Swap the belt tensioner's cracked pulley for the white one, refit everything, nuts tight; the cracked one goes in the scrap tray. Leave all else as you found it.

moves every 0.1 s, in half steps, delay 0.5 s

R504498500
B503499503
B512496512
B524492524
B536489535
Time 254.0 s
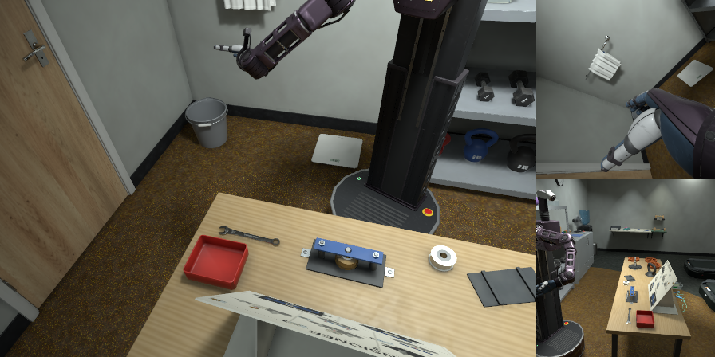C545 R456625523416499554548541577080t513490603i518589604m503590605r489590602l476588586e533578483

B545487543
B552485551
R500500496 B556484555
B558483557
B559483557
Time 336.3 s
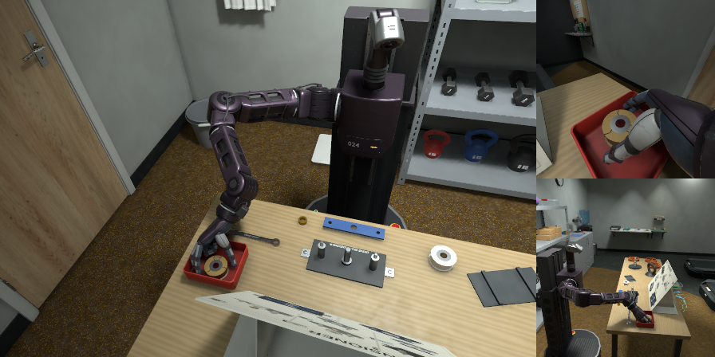C545 R452688365511577437402501483072t512497605i520582606m506581605r492534553l482532548e456641462

R559436503497480498500
R584448504497476498500
R603462504498476499500e511474497
R611476502498478499500e515474491
R616484503497478498500e518478483
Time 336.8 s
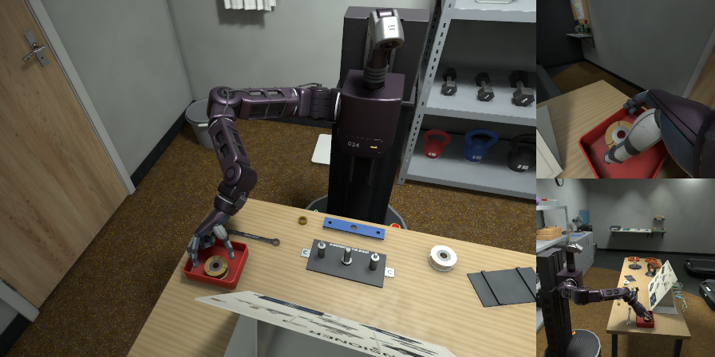C545 R454676365514577437402501479072t512497605i520582606m505582605r492534555l482532549e457637463

R616490503497478498500e518482478
R615492504497480498500e521482473
R615496504497480498500e524486468
R616500503498480499500e530486462
R616504503498482499500e536486456
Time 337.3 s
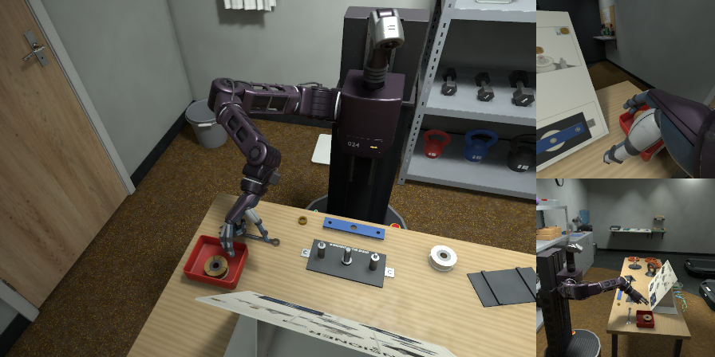C545 R480667365527575440408501460072t512497605i520582606m505582605r492534555l482532550e460631462

R616504503498482499500e540486454
R613506503497482498500e544488454
R615508504497484498500
R617510504498484499500
R616510503498484499500
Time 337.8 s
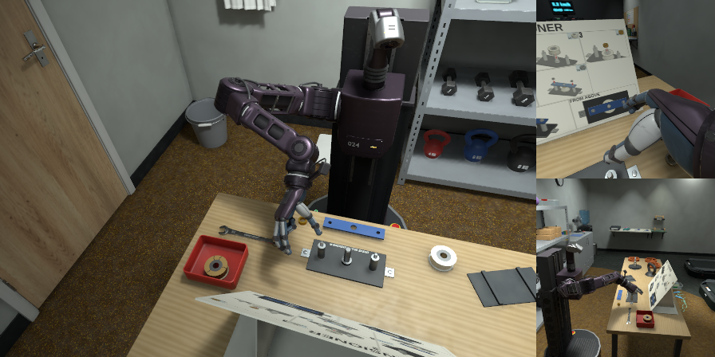C545 R511666366538573443417501445072t512497605i520582606m505582605r492534555l482532550e467626452

R613514503498484499500
R613516503497484498500e571498452
R613518503497486498500
R613518503498488499500
R610522504498488499500
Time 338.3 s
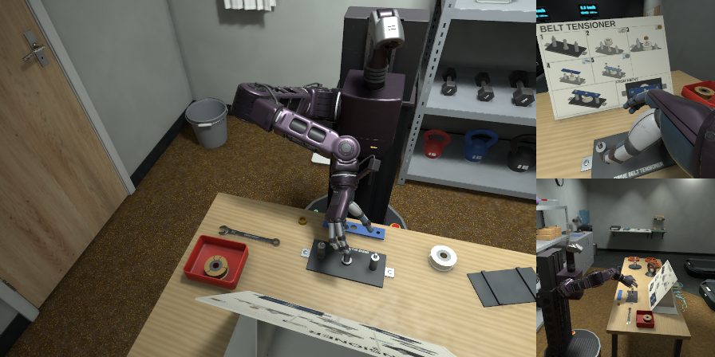C545 R541669367547571448426501433072t512497605i520582606m505582605r492534555l482532550e481624439

R606524504498488499500
R587520504498490499500
R563516504
R533508504e523516489
R511502502
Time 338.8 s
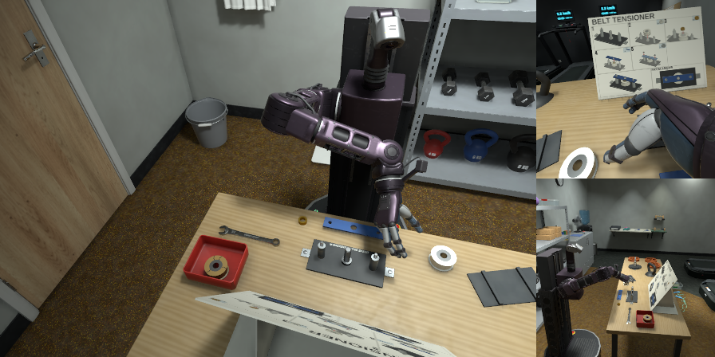C545 R570674367554570453435500424072t512497605i520582606m505582605r492534555l482532550e501626426

R502500501
hold
R502500501500498500500
hold
hold
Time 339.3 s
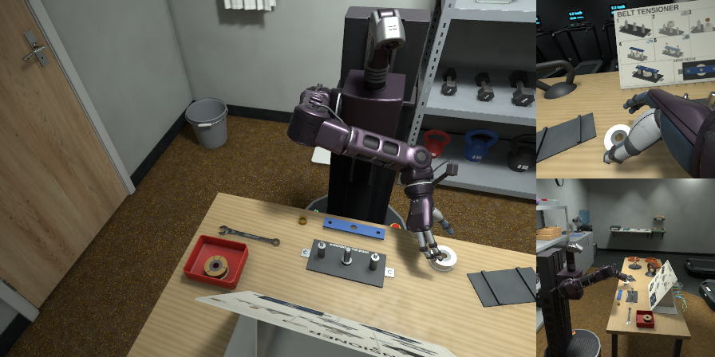C545 R584677367556570455438500422072t512497605i520582606m505582605r492534555l482532550e512630422

hold
hold
R499500502
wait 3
R508524495e502536485
R512548488e502570473
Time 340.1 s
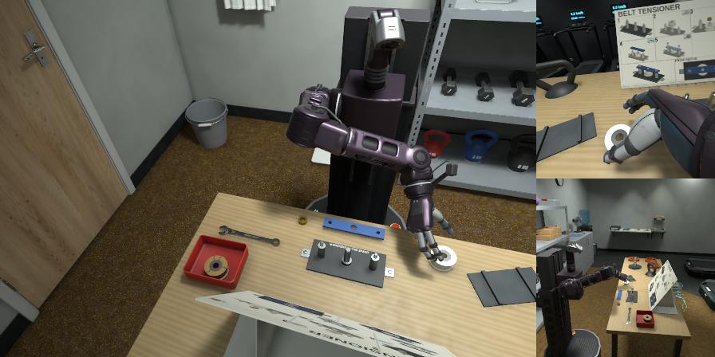C545 R584677367557569456439500421072t512497605i520582606m505582605r492534555l482532550e511630422

R509556489e500578474
R504548498e499564483
R501528503e498538492
Re499516497
hold
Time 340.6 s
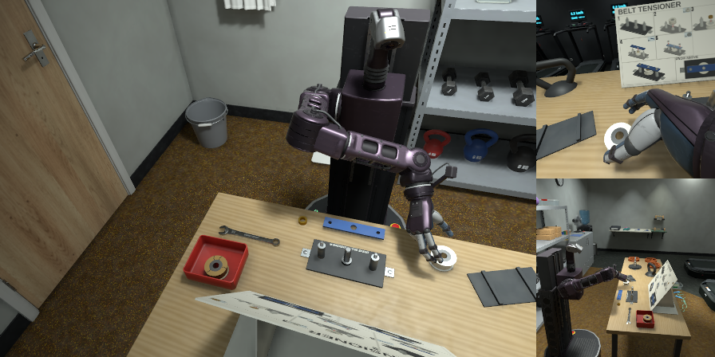C545 R585682366557570456439500421072t512497605i520582606m505582605r492534555l482532550e511637419

hold
hold
hold
hold
Rt500511500i500490500m500488500
